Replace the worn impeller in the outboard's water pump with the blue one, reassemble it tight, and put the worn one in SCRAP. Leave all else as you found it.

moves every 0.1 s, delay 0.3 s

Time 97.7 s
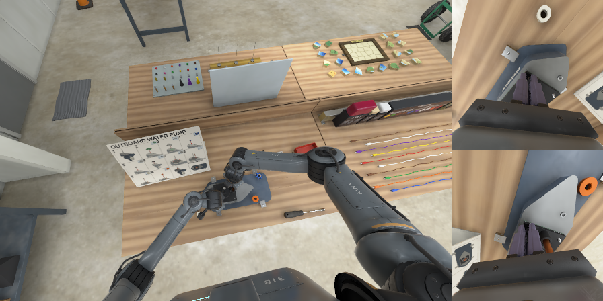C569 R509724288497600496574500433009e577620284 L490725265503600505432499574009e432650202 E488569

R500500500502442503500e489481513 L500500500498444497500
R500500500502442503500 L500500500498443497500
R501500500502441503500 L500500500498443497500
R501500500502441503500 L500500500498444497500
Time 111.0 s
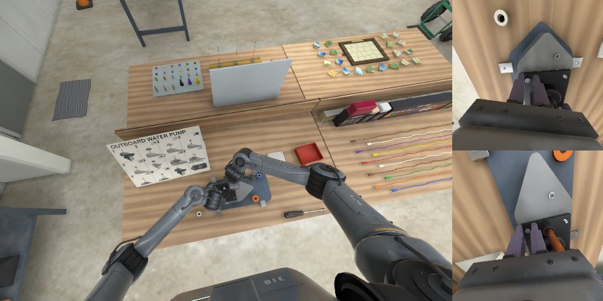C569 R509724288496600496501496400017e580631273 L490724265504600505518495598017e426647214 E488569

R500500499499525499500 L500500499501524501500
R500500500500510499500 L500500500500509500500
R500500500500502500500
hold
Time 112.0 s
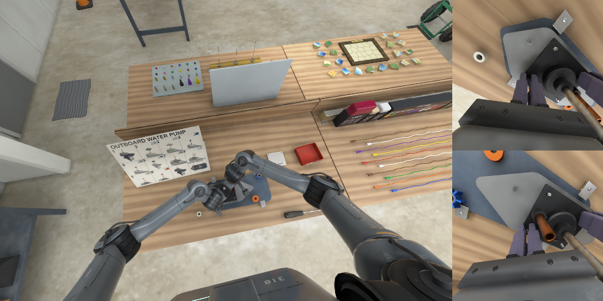C569 R509724288497600496434495425009e580636265 L490725265503600504579495561009e421640228 E488569

R500500500501465501500 L500500500499465498500
R500500500502452502500 L501500500499453498500
R500500500502445503500 L501500500498445498500
R500500500502442503500 L501500500498442497500
R500500500502442502500 L501500500498442497500
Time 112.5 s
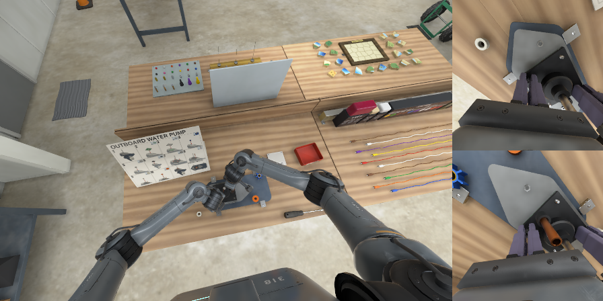C569 R509724288497600496464495407009e580634268 L490725265504600504553495584009e422642224 E488569

R500500500502442502500 L501500500498442497500
R500500500502441502500e495482518 L501500500498441497500
R500500500502441503500 L501500501498441497500
R500500500502441503500 L501500501498441497500
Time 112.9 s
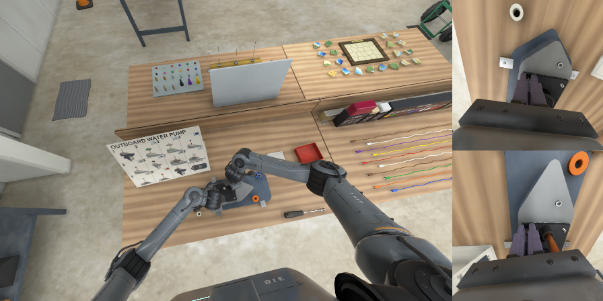C569 R509724288497600496548498412009e580629275 L490725265503600504470497595009e428648210 E488569

R500500500502442502500 L501500501498441497500
R500500500502442502500 L501500501498442497500
R500500500502441503500 L501500501498442497500
R500500500502441503500 L500500501498442497500
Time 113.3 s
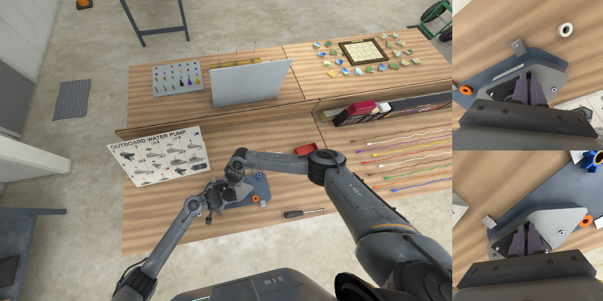C569 R509724288496600496598503483009e578621282 L490725265503600504407501536009e435651197 E488569

R501500500502442503500 L500500501498442497500
R501500500502442502500 L500500501499442497500
R501500500502442502500e485480513 L500500501499442497500
R501500501502443502500 L500500501498443497500
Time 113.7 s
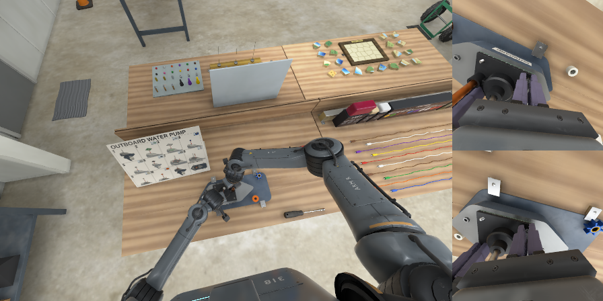C569 R509724288497600496575505566009e574614288 L490725265503600504414504450009e440651190 E488569

R501500501502449502500 L500500500498449497500
R501500501501459502508 L500500500499459498508
R501500501501475501500 L500500500500476499500
R501500501501490500500 L500500500500491500500
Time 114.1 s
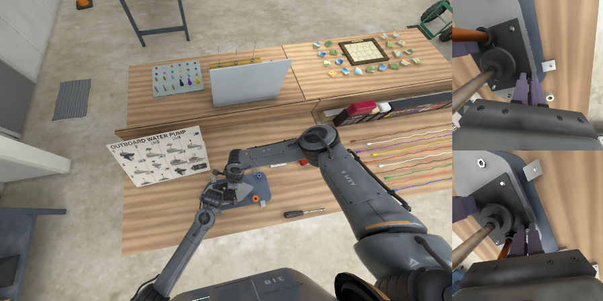C569 R509724288497600496499504600009e568606294 L490724265503600503483504402009e446651186 E488569

hold
R499500501500503500500 L500500500500503500500
R499500500500517499500 L500500500500517500500e493500500
R499500500499534499500 L500500500501534501500
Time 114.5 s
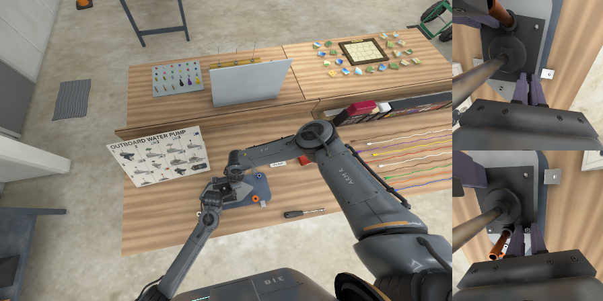C569 R509724288497600496467503595017e565602295 L490724265503600504514504401009e449651185 E488569

R499500500498547499500 L499500500502547502500
R501500500498555498500 L501500500502555502500
R500500500498558497500 L501500500502558502500
R499500500498558497500 L499500500501558502500
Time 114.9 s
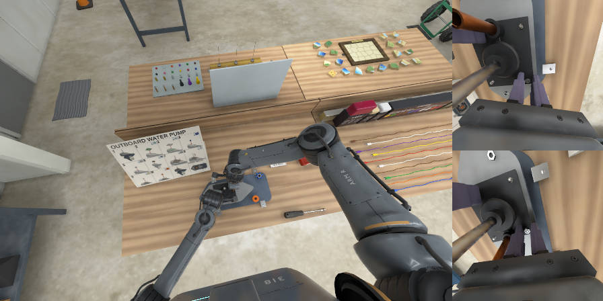C569 R509724288496600496502504600017e567605294 L490725265503600504479505402017e446651186 E488569

R500501500499558497500 L499500500501558502500
R501501500499558498500 L500500500502558502500
R500500500498559498500 L500500500502558502500
R500500500498559498500 L501500500502558502500e489499520
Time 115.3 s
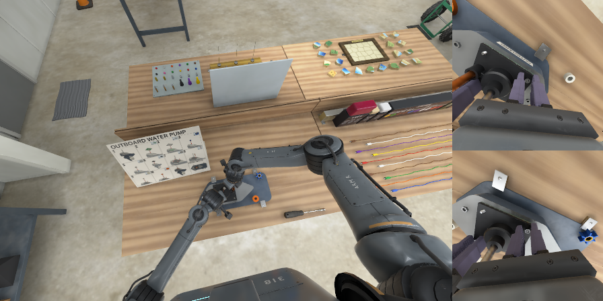C569 R509724288497600495578506562017e573613289 L490724265503600504411505454017e441651188 E488569

R499500500498558497500 L501501500501558502500
R500500500498558497500e504514487 L499500500501558503500
R500500500498559498500 L500500500502558502500
R500500500499559498500 L500500500502558502500
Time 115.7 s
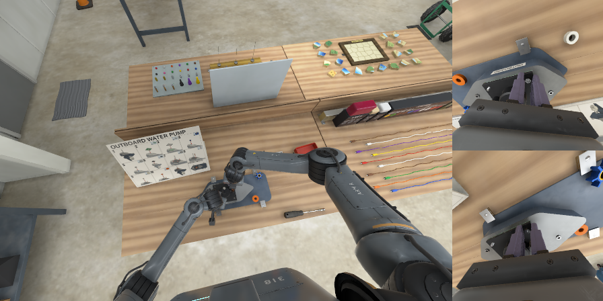C569 R509724288496600496598503478017e577620283 L490725265503600505408501540017e436651195 E488569

R499501499498558497500 L500500500501558503500
R499500500498558497500 L500500500501558503500
R500500500498558498500 L500500501501558502500
R500500500498557498500 L500501500501556502500
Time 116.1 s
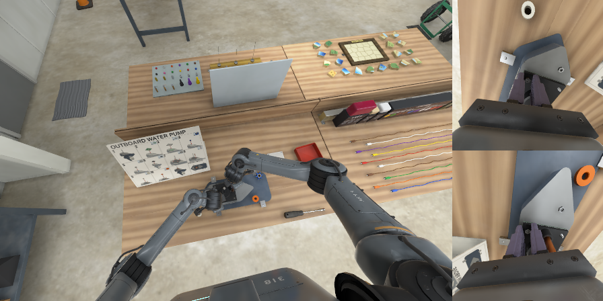C569 R509724288496600496544498410017e580627277 L490724265503600505474496596017e429649207 E488569

R500500499498551498500 L500500500501550502500
R499500500499541498490e499508489 L500500500501541501490
R500500500500524499500 L500500500501524500500
R500500500500510499500 L500500500500509500500
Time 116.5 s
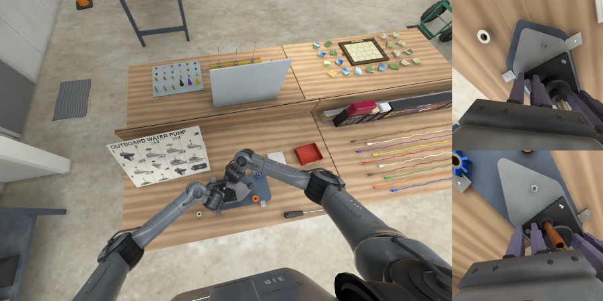C569 R509724288496600496461495408017e580634269 L490725265503600504557495582017e423643222 E488569

L501500499500502500500
R500500500500497500500 L501500500500497500500
R500500500501483501500 L500500500499483499500
R500500500501467502500 L501500500499467499500
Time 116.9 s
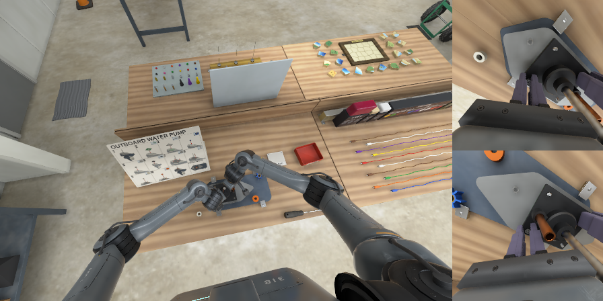C569 R509724288497600496434495425010e580636266 L490725265504600504579495561010e421640228 E488569

R500500500501453502497 L501500500499453498497
R500500500502445502500 L501500500499445497500
R500500500502442503500 L501500500498442497500
R500500500502441503500 L501500500498441497500
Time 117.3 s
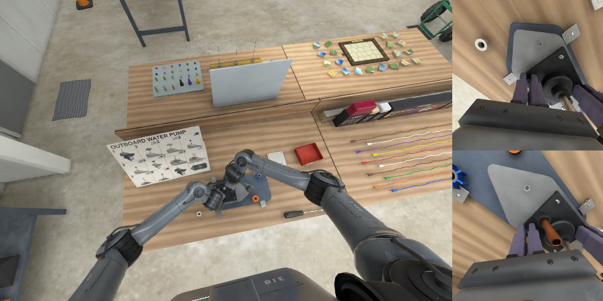C569 R509724288497600496464495407009e580634268 L490725265503600504554495584009e422642225 E488569

R500500500502442502500 L501500500498441497500
R500500500502442502500e495483518 L501500500498441497500
R500500500502442502500 L501500501498441497500
R500500500502441503500 L501500501498441497500
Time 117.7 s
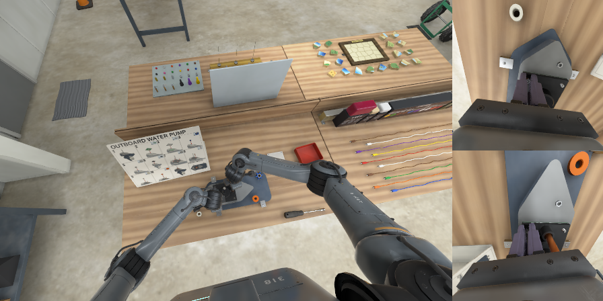C569 R509724288496600496549499413009e580628275 L490725265503600504470497595009e428648211 E488569

R500500500502441503500 L501500501498440497500
R500500500502441502500 L501500501498441497500
R500500500502442502500 L501500501498441497500
R500500500502442503500 L500500501498441497500
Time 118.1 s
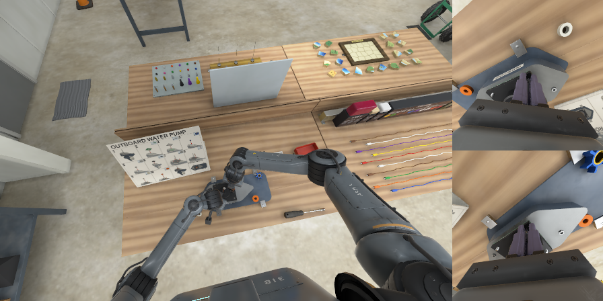C569 R509724288496600496598503483009e578621283 L490725265503600504407501536009e435651197 E488569

R501500500502441503500 L500500501499442497500
R501500500502441503500e488480513 L500500501499442497500
R501500500502442502500 L500500501499442497500
R501500500502443502500 L500500501498443497500
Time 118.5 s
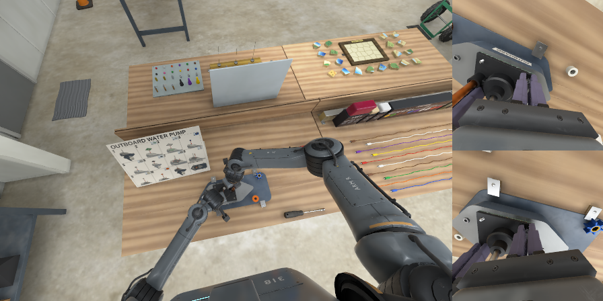C569 R509724288497600496575505565009e574614288 L490725265502600504414504450009e440651190 E488569

R501500501501449502500 L500500500498449497500e512501494
R501500501501459502508 L500500500499459498508
R501500501501476501500 L500500500500476499500
R501500501501490500500 L500500500500491499500
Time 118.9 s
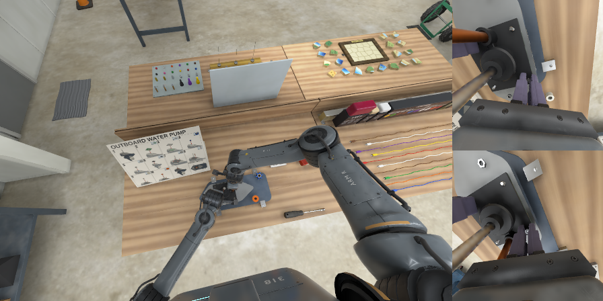C569 R509724288497600496499504600009e568606293 L490725265503600503483504402009e445651186 E488569

hold
L501500500500500500500
hold
L500500500
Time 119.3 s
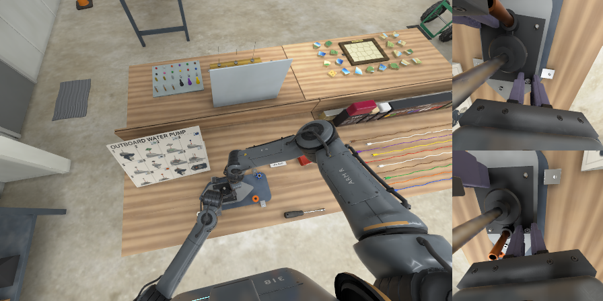C569 R509724288497600496467503594017e565602295 L490724265503600504514503401017e448651185 E488569

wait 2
R500500500499517499500 L500500500501517500500
R500500500499535499500 L500500500501535501500
R500500500499548498500 L499500500501548502500
R501500500498555498500 L500500500502555502500
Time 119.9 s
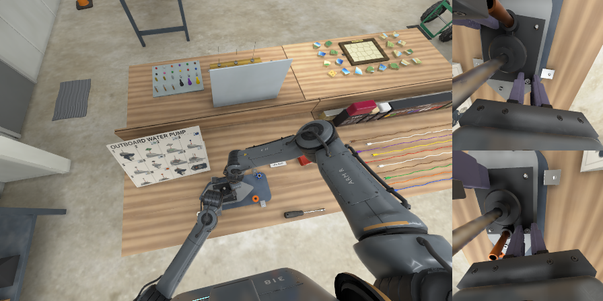C569 R509724288497600496468503595017e565602295 L490724265503600504514503401017e448651185 E488569

R500500500498558498500 L500499500502557502500
R500500500498558497500 L500500500502558502500
R500500500498558497500 L500500501502558502500
R500500500499558498500 L500500500502558502500
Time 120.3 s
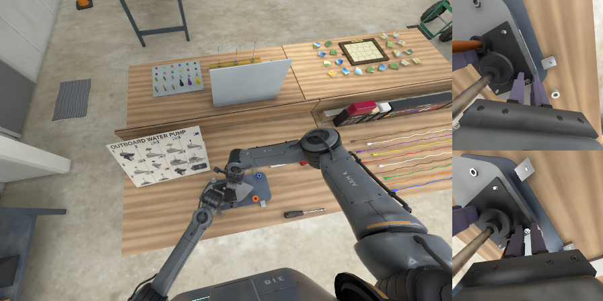C569 R509724288496600496534505594017e570609292 L490724265503600504448505414017e443651187 E488569

R500500500499559498500 L501499499501558502500
R500500500498559498500e506514488 L501499500501558502500e490499520
R500500500498558497500 L500500501502558502500
R499500501498558497500 L499500501502558503500
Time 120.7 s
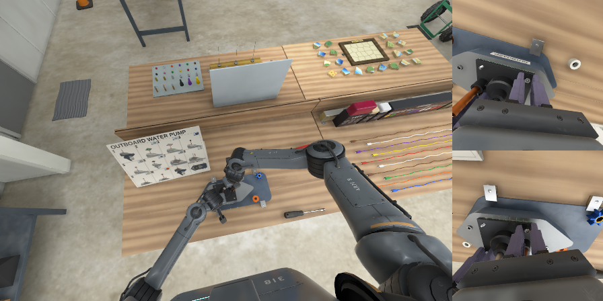C569 R509724288496600496594505533017e576617286 L490724265503600505401504486017e438651191 E488569

R500500499498558498500 L500500499501558503500
R501500499498558498500 L500500499501558502500
R500500500498559497500 L500500501501558502500
R498500500498559497500 L499500500502557502500
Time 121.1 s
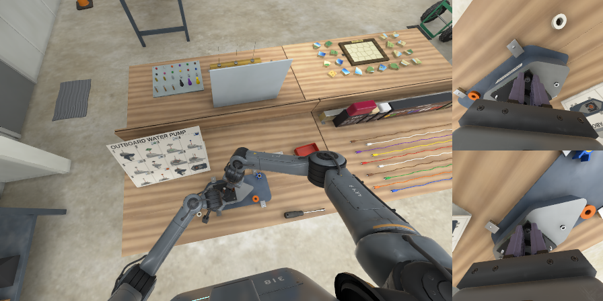C569 R509724288497600496585501447017e578623281 L490724265503600505427499568017e433650201 E488569

R499499500499558498500 L500499500502558502500
R501500500499557498500 L500500500501557502500
R501500500498551498500 L501500500501550502500
R500500500498541498490e498508490 L499500500501540502490
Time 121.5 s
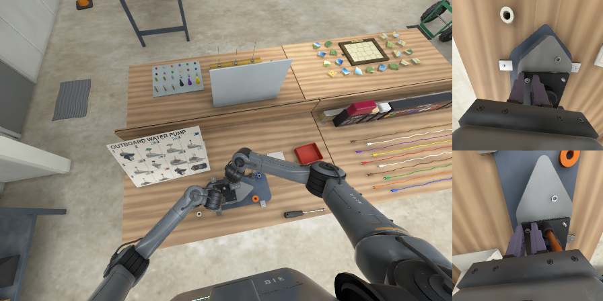C569 R509724288497600496513496401017e580630273 L490724265504600505507495600017e426646214 E488569

R499500499499524499500 L499500500501524501500
R499500500500510500500 L500500500500509500500
hold
R500500500500497500500 L501500500500497500500
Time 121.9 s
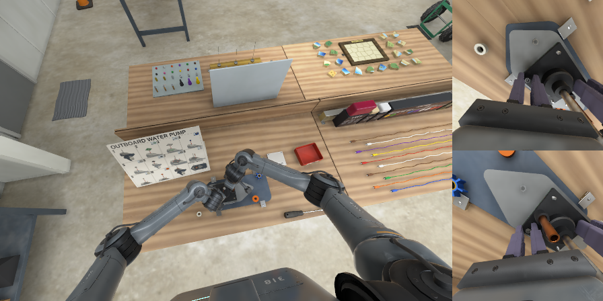C569 R509724288497600496441495420017e580635267 L490724265503600504574495568017e421641227 E488569

R500500500501482500500 L500500500499483499500
R500500500501466501497 L501500500499466498500
R500500500501453502500 L501499500499453498497
R500500500502445502500 L501499500498445498500
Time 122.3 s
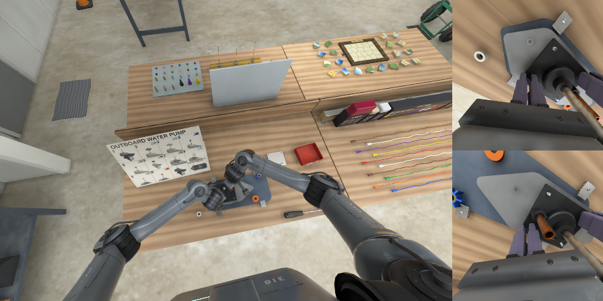C569 R509724288496600496435495424009e580636266 L490724265503600504578495562009e421640228 E488569

R500500500502442503500 L501499500498442497500
R500500500502441503500 L501499500498441497500
R500500500502441503500 L501499500498441497500
R500500500502442502500e496483518 L501499501498441497500
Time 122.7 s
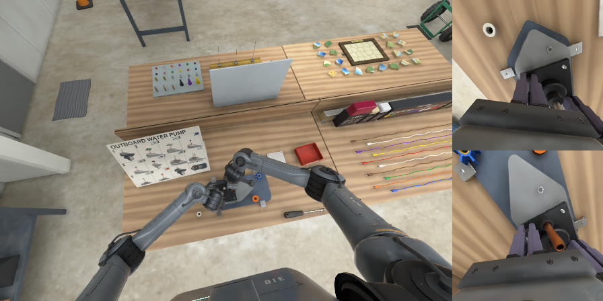C569 R509724288497600496496496400009e580631272 L490724265503600504524495597009e425645218 E488569

R500500500502442502500 L501499501498441497500
R500500500502442503500 L501499501498441497500
R500500500502441503500 L501499501498441497500
R500500500502441503500 L501499501498441497500
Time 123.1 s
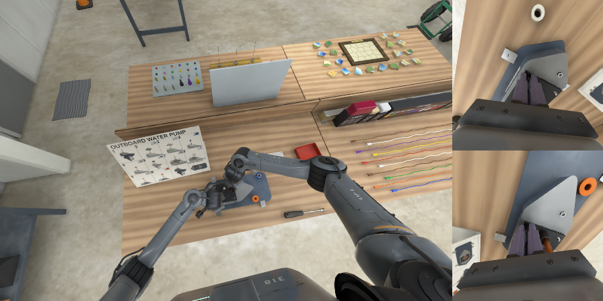C569 R509724288497600496575500434009e579624279 L490724265503600504440499580009e432650203 E488569

R500499500502442503500 L501499501498441497500
R500499500502442503500 L500499501498441497500
R500499500502441503500 L500499501498441497500
R500499501502441503500e488480513 L500499501499442497500
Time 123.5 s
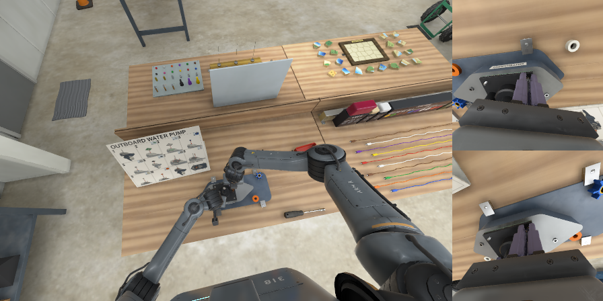C569 R509723288497600495599504517009e576617286 L490724265503600504400503503009e437651193 E488569

R501499501502441502500 L500499501499442497500
R501499501502443502500 L500499501498443497500
R500499501502449502500 L500499500498449497500
R500499501502458502500 L500499500499458498500
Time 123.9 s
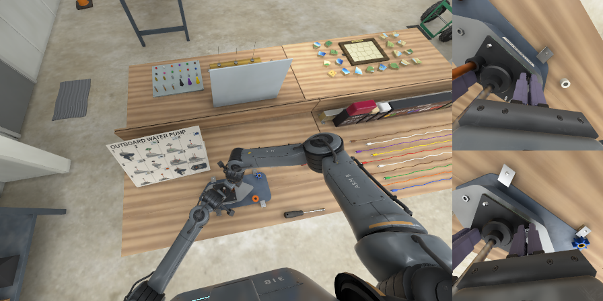C569 R509723288496600495549506587009e571610291 L490724265503600504435505424009e442651187 E488569

R500497501501476501500 L500498500499476499500
R500495501500492500500 L500496500500493500500
L500496500
hold
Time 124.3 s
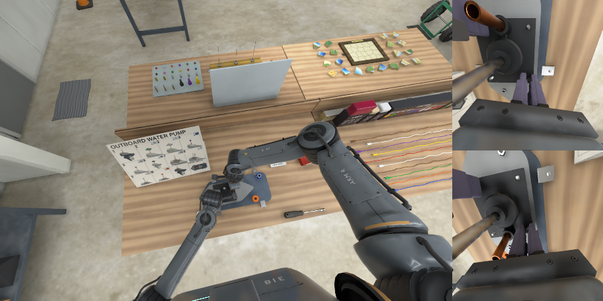C569 R509723288497600496475503597009e566603295 L490723265504600504507504400009e448651185 E488569

R500500499
hold
R501499500500501500500
R503497500500505500500 L497498501500503500500
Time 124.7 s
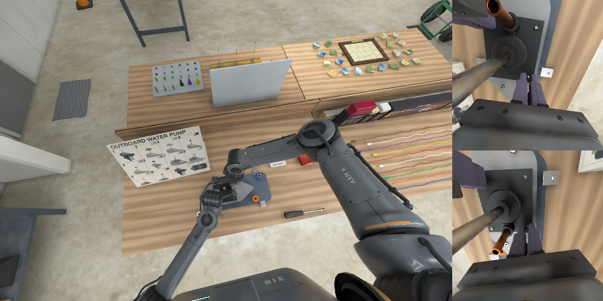C569 R509722288497600496468503595009e565601296 L490722265504600504514504401009e447651185 E488569

R508496499500511500500 L494496502500508501500
R517498497499523499500 L486498504500519501500
R524501495499535499500 L479501505501528501500
R526503495499538499500 L479503505501528501500
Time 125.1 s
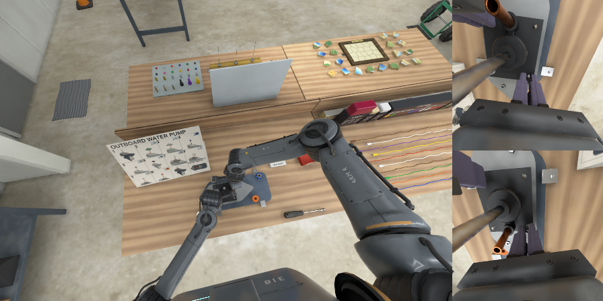C569 R510721288497600496473503596009e567601296 L489722266503600504510504401009e447651185 E488569

R523505495499533499500 L483506504501522501500
R514509498499520499500 L490510503500513500500
R506514499499508499500 L496513501
R501513500500502500500 L500511500
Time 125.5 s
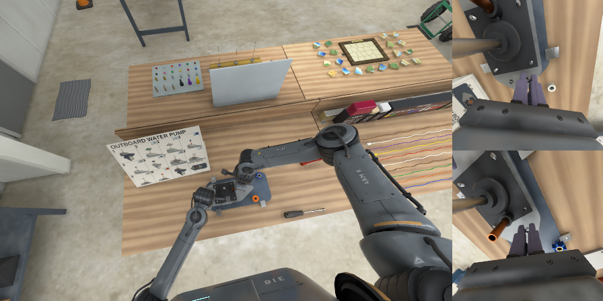C569 R520722286496600496522505597009e579604294 L481722268503600504473505404009e445651184 E488569

R500509500500501500508 L500507500500500500508
R500504500500500500500 L500503501e495500502
Le495500502
hold
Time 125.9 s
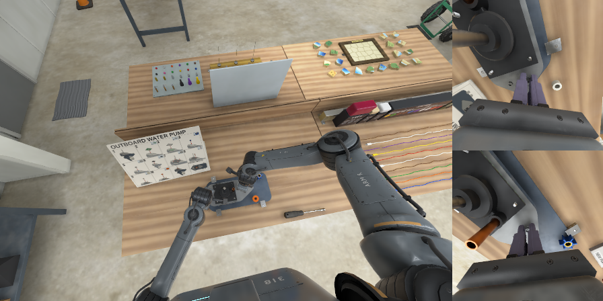C569 R523727286497600496535505594009e582608291 L480727268504600503465504406009e446651184 E488569

L501500499500500500500
hold
L500500500
hold
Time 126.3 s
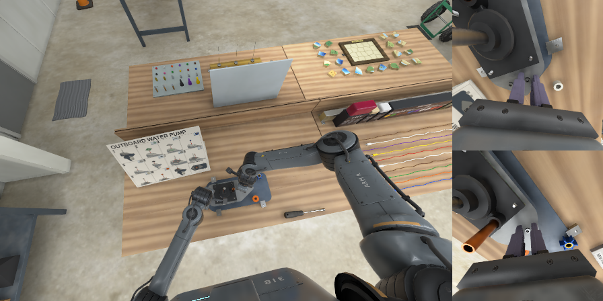C569 R523727285497600496535505594017e582609291 L479728268504600504465505406017e445651185 E488569

hold
R500491500 L500492500500501500500
R500481500501500500540 L500484500500504500500
R502476501503500500540 L500486500501518501500
R503476500506499503540e515484505 L499493499501533502500
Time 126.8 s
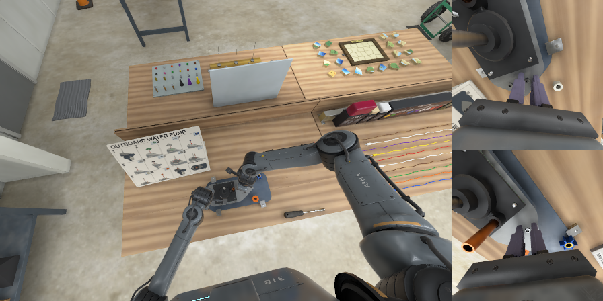C569 R523727286497600496535505594017e581608291 L479728268503600504465505406017e444651185 E488569

R504480491507499511540 L498497500501544502500
R505484483507500519540 L499498500501550502500
R507485477508500523527 L501499499501552502500
R505484476508500525500e567501461 L499499499500552502500
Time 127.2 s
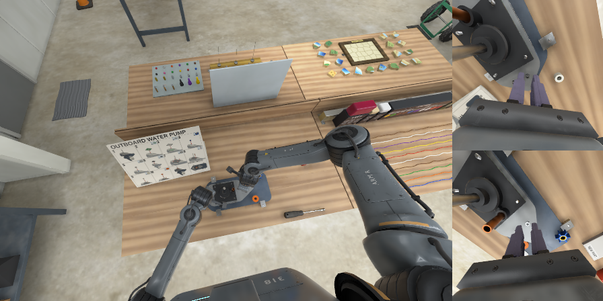C569 R523718286495600501534501594025e586603293 L479722268503600504442505419017e442651184 E488569

R505483477509500526500e562505453 L498499499500552502500
R507483479509501526500e553506450 L499499499501552502500
R508483481509501524500e541506453 L499498499501552502500
R507484484509500521500 L499498499500552502500
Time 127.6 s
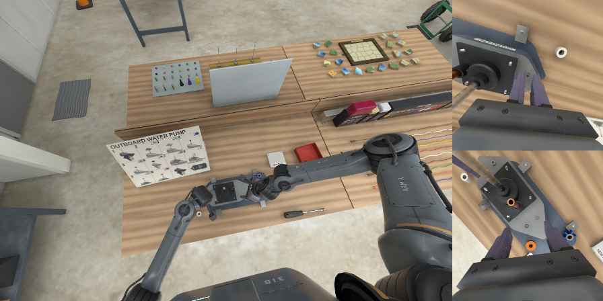C569 R525710277464593512533501594067e612601282 L479721268502600503401503484017e439651188 E488569

R506488487507500516500 L499498500500552501500
R504492491504500511500 L498499500500552501500
R501496496502500506500 L498499500500553502500
R500499499 L499498500500553502500
